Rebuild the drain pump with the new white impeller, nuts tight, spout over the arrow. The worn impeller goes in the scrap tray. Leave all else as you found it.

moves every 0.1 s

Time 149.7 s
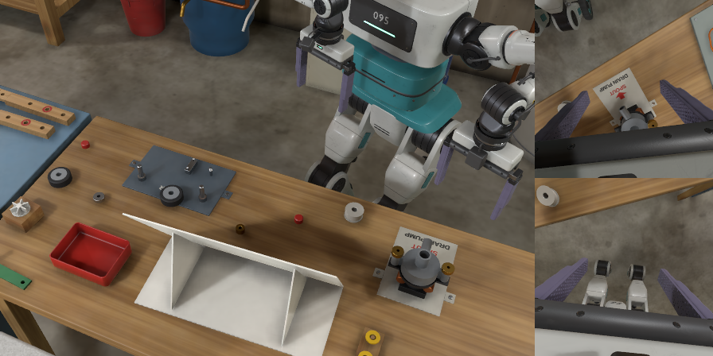C548 R536743539500600500429500570129e490686598 L610745458500600500571500430128e673679499

hold
R500497500 L500497500
R500490500e500491500 L500490500e500491500
R500482500e500482500 L500482500e500482500
R500477500e500478500 L500477500e500478500
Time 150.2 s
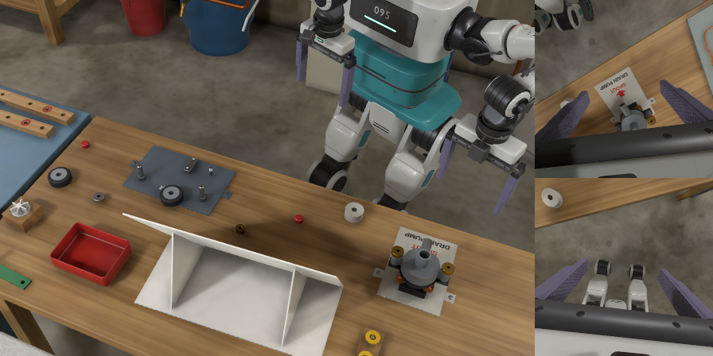C548 R536737539500600500429500570129e490682598 L610739458500600500571500430128e673675499

R500477500e501478500 L500477500e500478500
R500480500e500479500 L500480500e500479500
R500487500e499483500 L500486500e501483499
R500495500 Le501492499
hold
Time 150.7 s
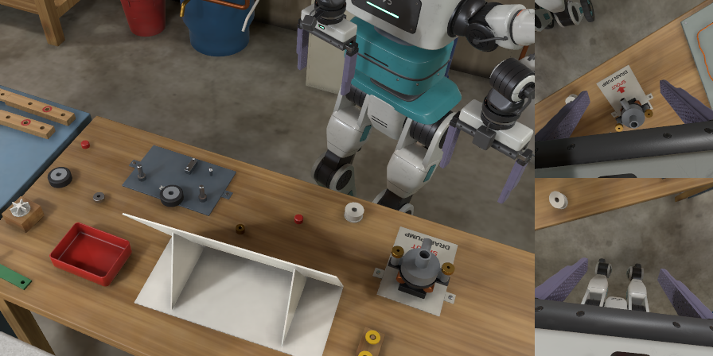C548 R536730539500600500429500570129e490672598 L610732458500600500571500430128e673666499

R500500500
hold
hold
hold
L502500501500501500500
L505502502500502500500
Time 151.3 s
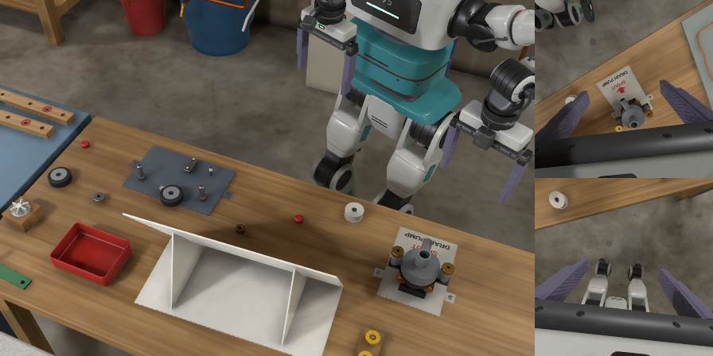C548 R536730539500600500429500570129e490672598 L610732458500600500571500430128e673666499

L509504505501504500500
L513506508502506500500e511507504
L515509510502509500500e514510505
L516511513503512500500e516516504
L516514517504514500500e517520504
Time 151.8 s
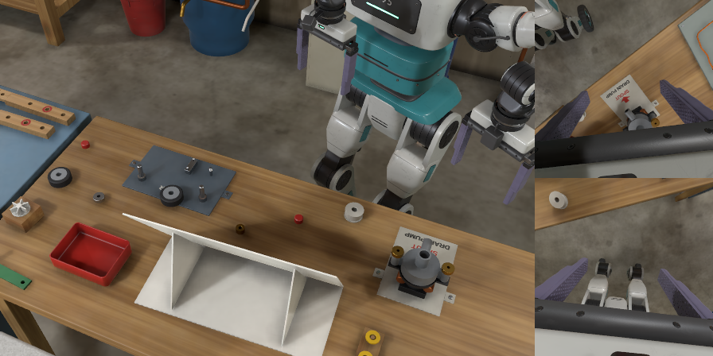C548 R536730539500600500429500570129e490673598 L616735462500600502562502421128e681672501

L513517520504517501500e517523504
L509518522503520501500
L504519524503522501500
L498519526504525502500e508532497
L493518527503527503500e504534495
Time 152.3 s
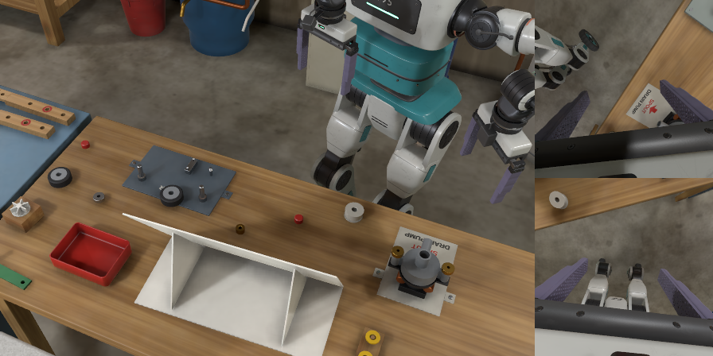C548 R536729539500600500429500570129e490673598 L620746476499600510523510403128e688688501

L489516527501529503500e499532493
L486513526500530503500e494530489
L484511524499530502500e491531488
Re500499501 L483508521498530502500e486526488
L483505519497528502500e486520488
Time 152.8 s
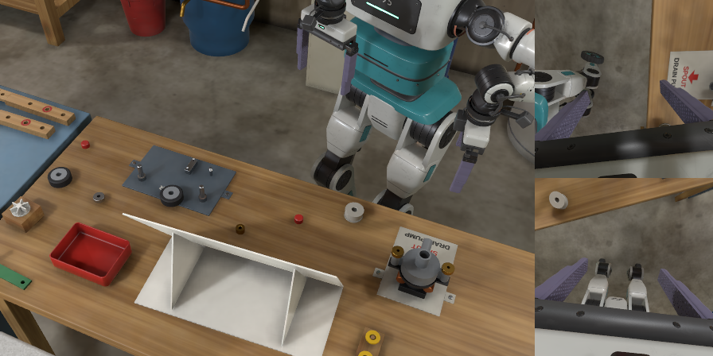C548 R536730539500600500429500570129e490672598 L613753489500600509466508406128e684704496

L484502516497526502500e483516488
L486501514497523501500e485512489
L488500511496519501500e486508491
L491500508496515501500e490505494
L494500506498511501500e492504496
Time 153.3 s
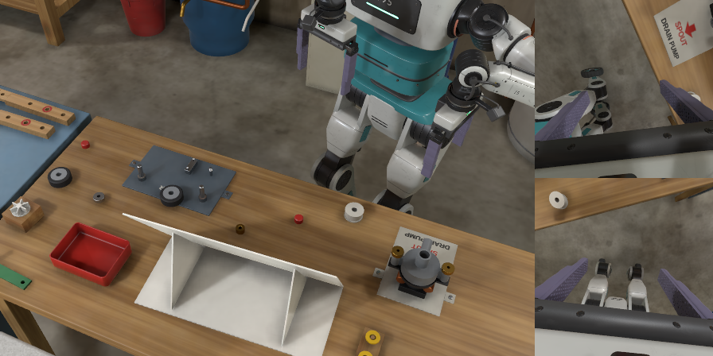C548 R536729539500600500429500570129e490672598 L605754496500600501431501428128e676711491

L497500503499506500500e495503497
hold
L499499500
L500500500500500500500
L500500500
L500499499500500500460
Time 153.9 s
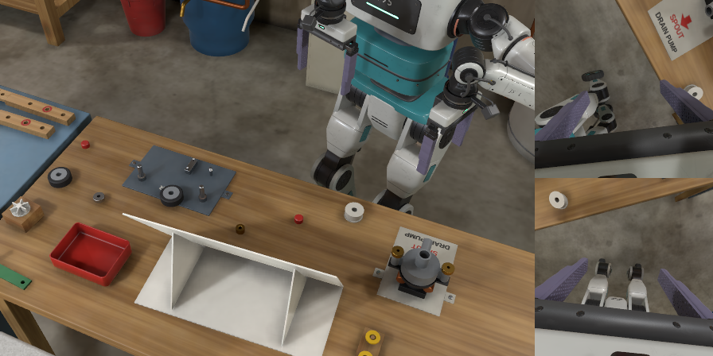C548 R536730539500600500429500570129e490672598 L605754497500600500427500432128e675712490

L499495495500503500460
L499490488500507500460e498496498
L497489474500513500500e497494497
L496491460500518500460e494496496
L495495452500521500460e492498495
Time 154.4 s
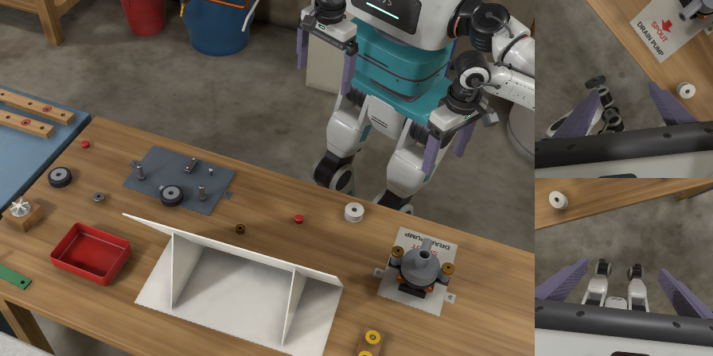C548 R536730539500600500429500570129e490672598 L604750489500600500417500444090e673710488

L495498450500523501460e491500495
L495499450499523501477e489499494
L495500450499523500500e485496492
L495500450498524500500e484496492
L495500450498524500500e480496491
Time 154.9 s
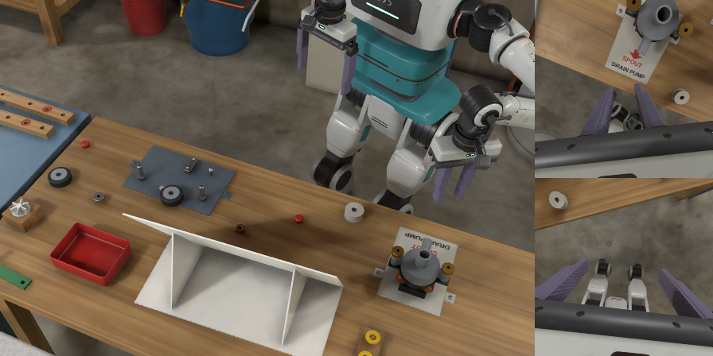C548 R536730539500600500429500570129e490672598 L601748458500600501401500488038e665709484

L495500450499523500500e478494491
L494500449499523500500e474495491
L494501450498523501500e472495491
L494501452498521501500
L496500461498516500500
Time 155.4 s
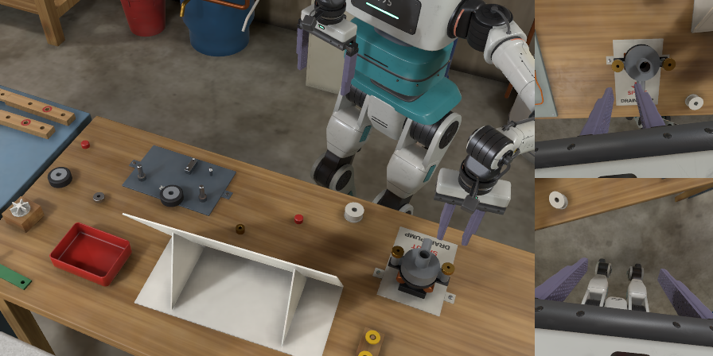C548 R536730539500600500429500570129e490672598 L598749431500600501405499531038e649706479

L497500474498511500500
L498500486
L499500495499501500500
hold
hold
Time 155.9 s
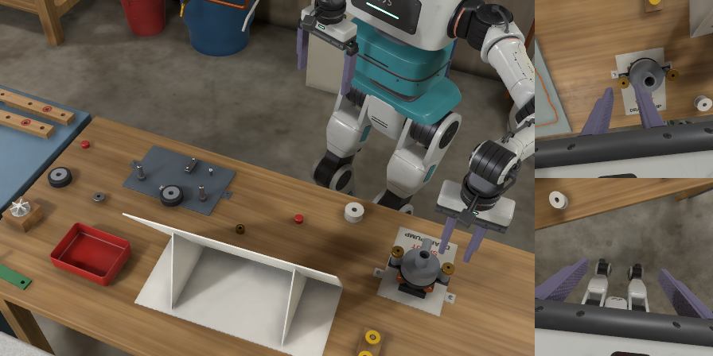C548 R536729539500600500429500570129e490672598 L597748424500600500408500540038e643704478

L500509500500501500497
L500519500500502500500
L500526500500504500500
L500528500500505500500
L500524499500503500500
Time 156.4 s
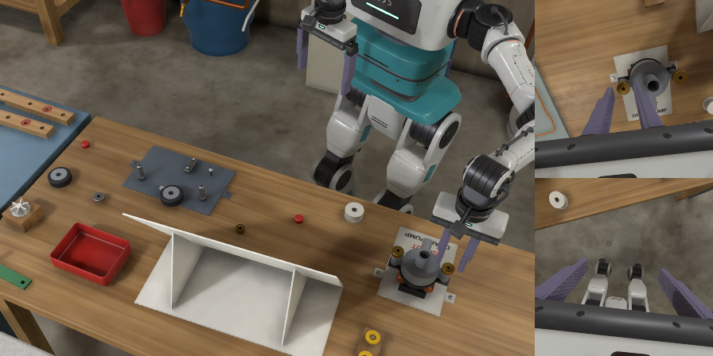C548 R536730539500600500429500570129e490672598 L597759424500600500411500545035e645709479

L500517500500502500500
L500508500
L500502500
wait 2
L500500500500500500465
L500500500500498500500
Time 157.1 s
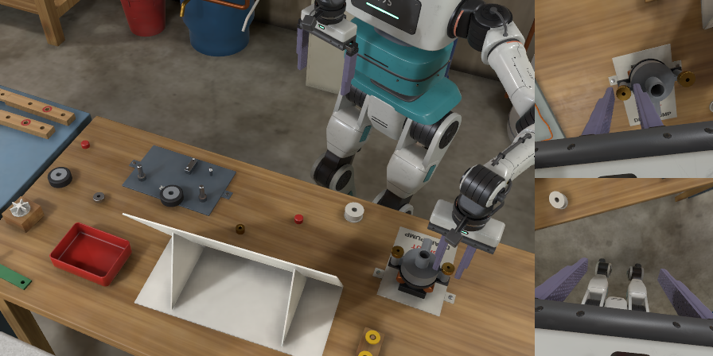C548 R536730539500600500429500570129e490672598 L597763424500600500412500547035e646710479

L500500500500493500500
L500500500500486500500
L500500500500476500500
L500500500500467500500
L500500500500464500500
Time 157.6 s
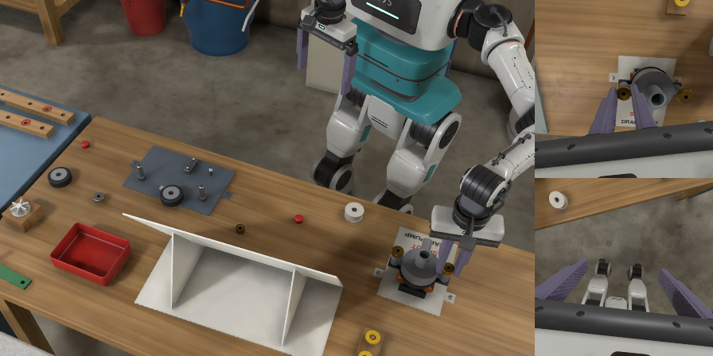C548 R536730539500600500429500570129e490672598 L597763424500600500401500513024e645711479

L500500500500464500500
L500500500500464500500e501498500
L500500500500466500500
L500500500500479500500
hold
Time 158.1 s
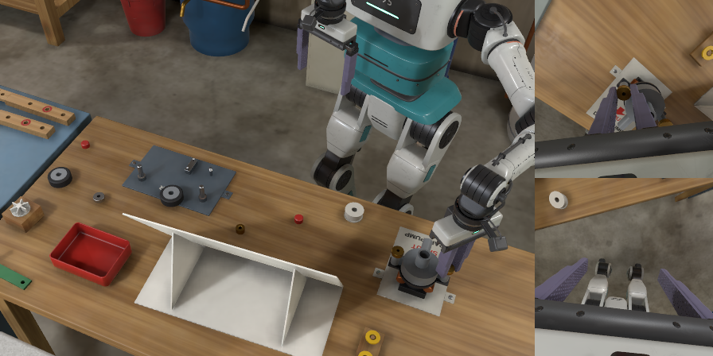C548 R536730539500600500429500570129e490672598 L597763424500600500410500456024e646711479

hold
L500500500500500500512
L500500500500502500500
L500500500500508500500
L500500500500515500500
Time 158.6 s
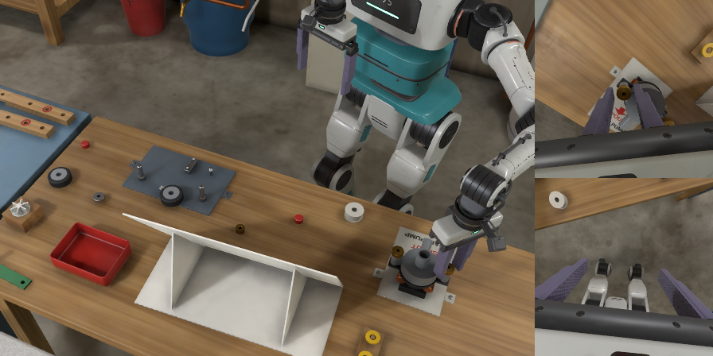C548 R536730539500600500429500570129e490672598 L597763424500600500408500462036e646711479

L500500500500526500500
L500500500500533500500
L504500500500523500500
L508499499
L506500494
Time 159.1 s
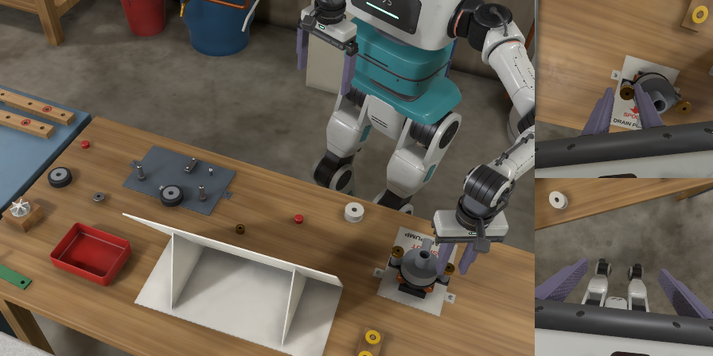C548 R536730539500600500429500570129e490672598 L598763424500600500400500497037e647711479

L504500489
L507500488
L511500490
L517500493
L520500499
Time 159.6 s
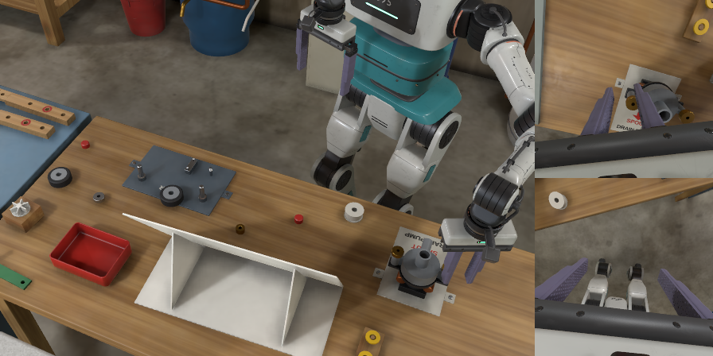C548 R536730539500600500429500570129e490672598 L602763418499600500400499497037e645710479

L519500507
L512500512
L505500516
L499500517
L497500517
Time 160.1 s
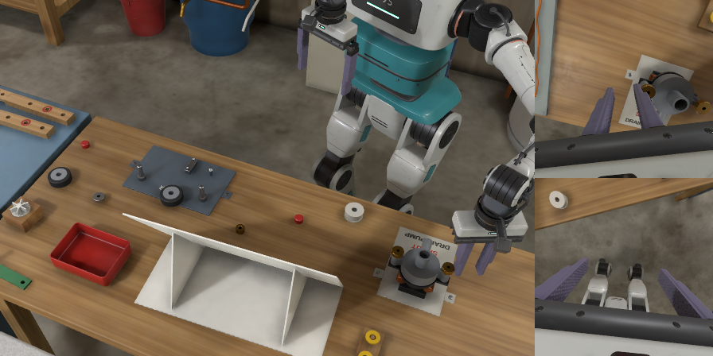C548 R536729539500600500429500570129e490672598 L607763423500600499400500496036e653711481

L495501516
L492501514
L488501512
L484501507
L481501501
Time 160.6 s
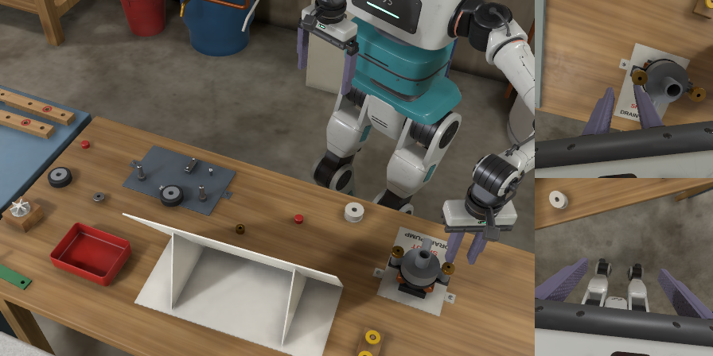C548 R536729539500600500429500570129e490672598 L603763430501600501400501497036e656711481

L484501494
L489501488
L495500483
L501500482
L503500483
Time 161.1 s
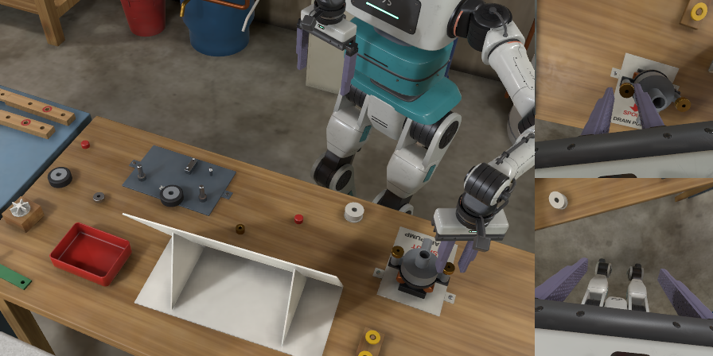C548 R536730539500600500429500570129e490672598 L598763425500600501400500498037e647711479

L504500485
L507500487
L511500489
L517500493499499499500
L520500499
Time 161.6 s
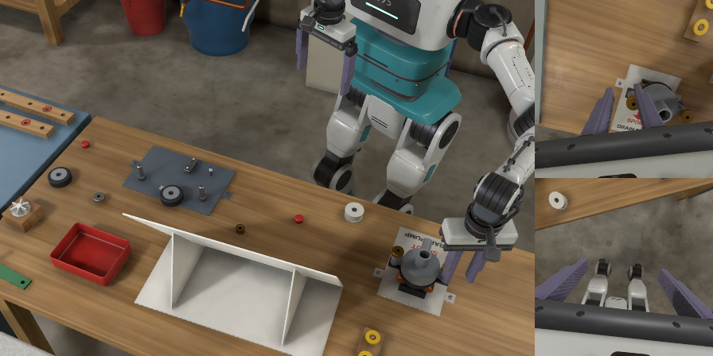C548 R536730539500600500429500570129e490672598 L601763418499600500400499497037e645710479

L518500507
L511501512
L505501515
L500501517
L497501517
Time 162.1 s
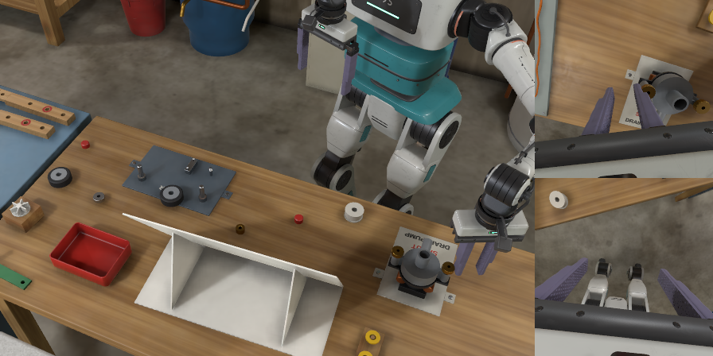C548 R536729539500600500429500570129e490672598 L607762424500600499400500496036e653711481

L495501516
L492501514e505498501
L488501512
L483501507
L481501501
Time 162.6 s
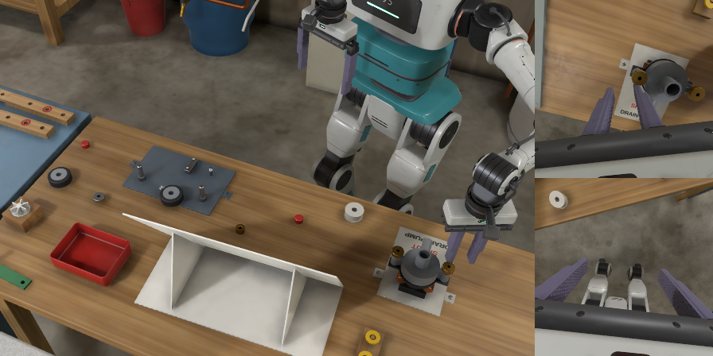C548 R536729539500600500429500570129e490672598 L604762430501600500400501497036e656711481

L484501494
L489501488
L495501483
L500501483499499500500
L498501490499504500500
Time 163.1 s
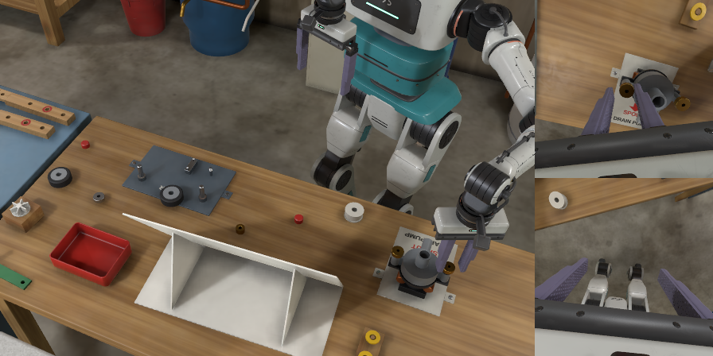C548 R536730539500600500429500570129e490672598 L598762425500600501400500499036e648710479

L495500496499513499500
L495500499499530500500
L497500500500542500500
L499500500500530500500
hold
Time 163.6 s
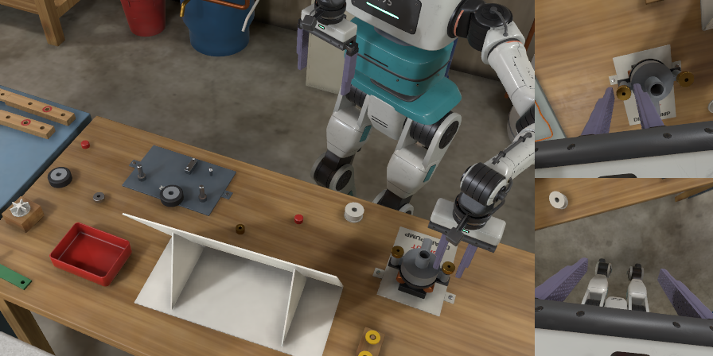C548 R536729539500600500429500570129e490672598 L597762424500600500411500546036e646710479

hold
L500500500500500500500
hold
L500500500500500500464
L500500500500499500500
L500500500500498500500
L500500500500493500500
L500500500500484500500
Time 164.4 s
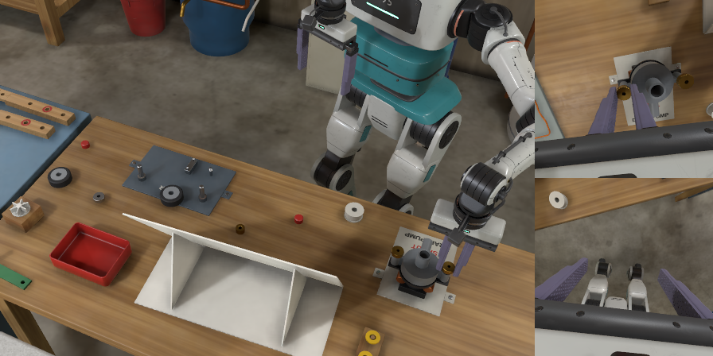C548 R536730539500600500429500570129e490672598 L597762424500600500408500539024e646710479

L500500500500469500500
L500500500500455500500
L500500500500449500500e500500500
L500500500500448500500
L500500500500448500500
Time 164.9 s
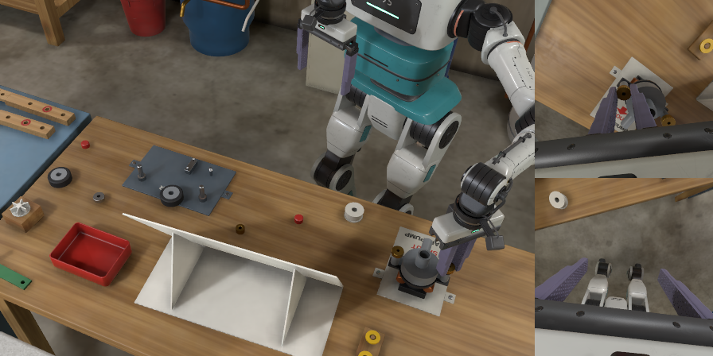C548 R536729539500600500429500570129e490672598 L597762424500600500407500463024e645711479

L500500500500448500500
L500500500500448500500
L499500500500448500500
L499500500500447500500e500499500
L499500500500447500500
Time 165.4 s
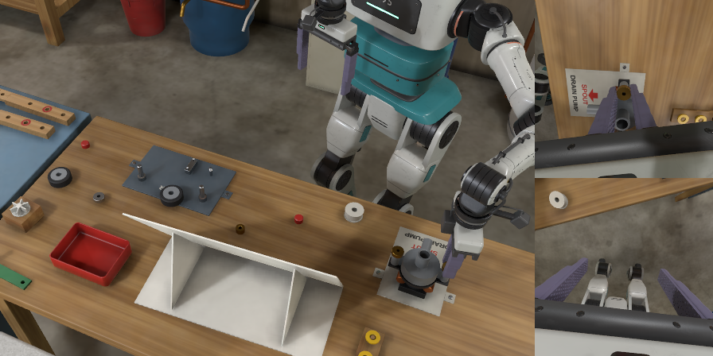C548 R536730539500600500429500570129e490672598 L597762424500600500491500400024e645712479

L499500500500448500500
L499500500500448500500
L499500500500448500500
L499500500500448500500
L499500499500448500500
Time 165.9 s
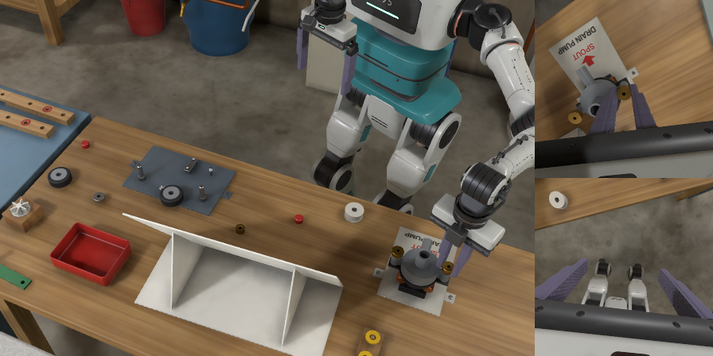C548 R536729539500600500429500570129e490672598 L597762424500600500579500438024e644714479

L500500499500448500500
L500500500499448500500e501501500
L500500500499448500500
L500500499500448500500
L500500500500448501500
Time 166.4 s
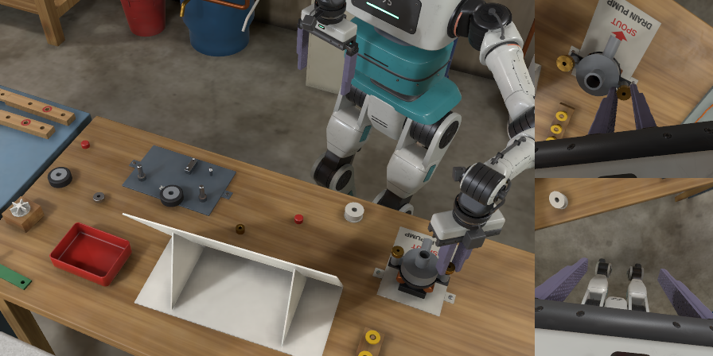C548 R536729539500600500429500570129e490672598 L597762424500600500594500533024e643715479

L500499500500448500500
L500499500500448500500
L500499500500447500500e499501500
L500499500500448500500
L500498499500448500500
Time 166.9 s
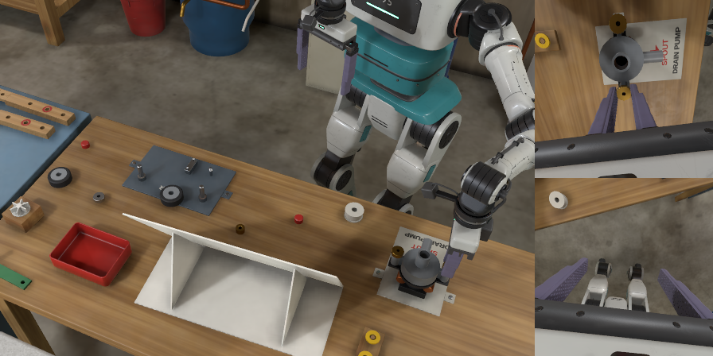C548 R536730539500600500429500570129e490672598 L597762424500600500523500597024e642717480

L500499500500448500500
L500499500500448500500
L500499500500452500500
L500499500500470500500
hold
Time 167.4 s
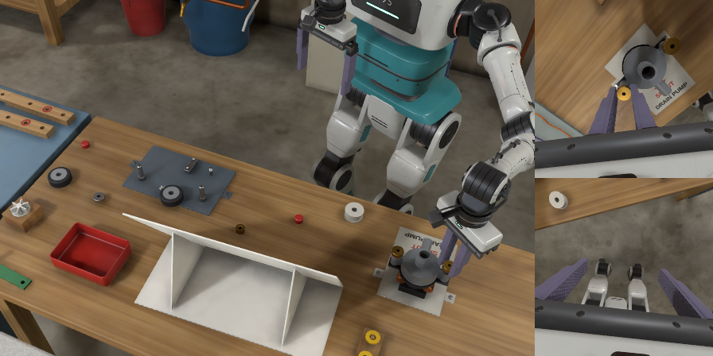C548 R536730539500600500429500570129e490672598 L597761424500600500450499587024e640719480

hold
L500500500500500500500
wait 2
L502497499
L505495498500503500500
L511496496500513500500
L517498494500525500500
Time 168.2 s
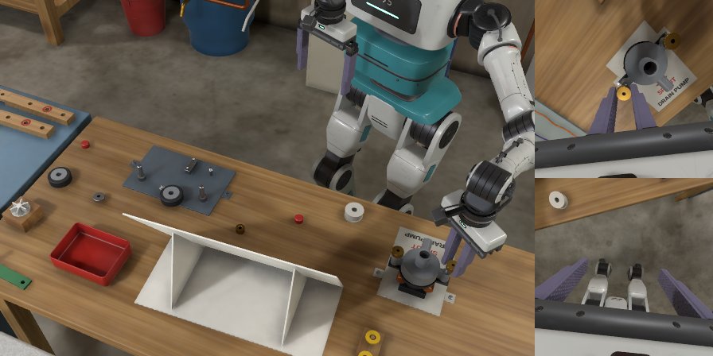C548 R536730539500600500429500570129e490672598 L599760423500600500457500590025e641718480

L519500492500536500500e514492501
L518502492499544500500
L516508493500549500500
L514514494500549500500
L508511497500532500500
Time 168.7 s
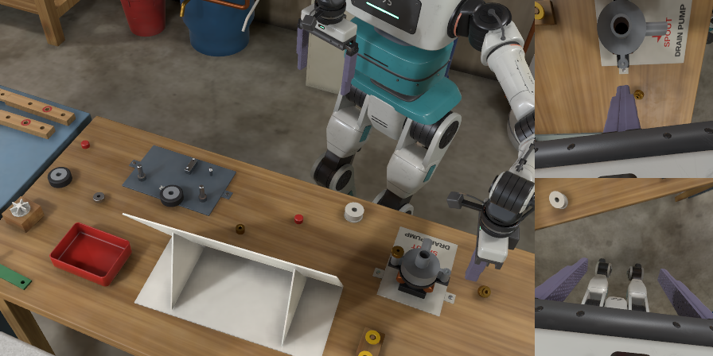C548 R536730539500600500429500570129e490672598 L609763419500600500537500593000e647716480

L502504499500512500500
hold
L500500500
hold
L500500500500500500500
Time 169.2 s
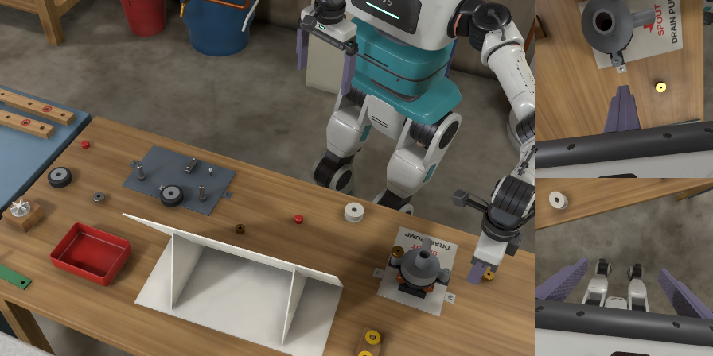C548 R536730539500600500429500570129e490672598 L610764419500600500547500588000e648716480

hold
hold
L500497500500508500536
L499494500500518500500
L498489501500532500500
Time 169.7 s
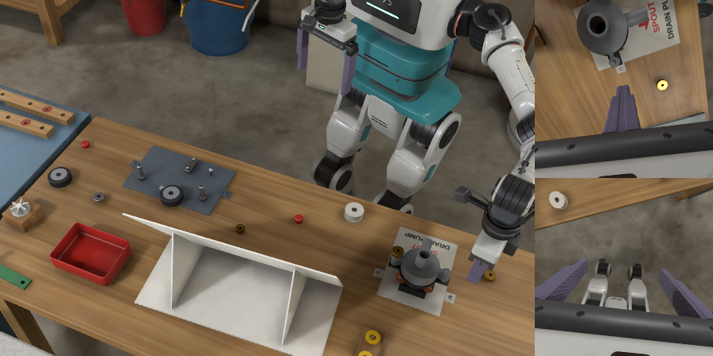C548 R536730539500600500429500570129e490672598 L609763419500600500558500581000e647716480

L496484502500545500500
L493482503499552500500
L489484505500555500500
L484487507500555499500
L479490508500555500500
